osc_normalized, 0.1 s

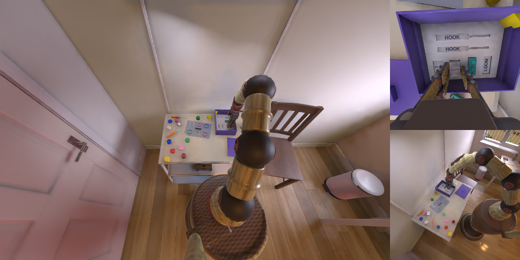R 554 -379 52, 2 1 -100, 91 -41 2, 31. Base. Camera 45 159 951, 52 -22 -83, -38 -92 0

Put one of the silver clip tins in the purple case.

[0.005, 0.005, -0.005, 0.000, 0.000, 0.000, 0.59, 0.000, 0.000, 0.000]
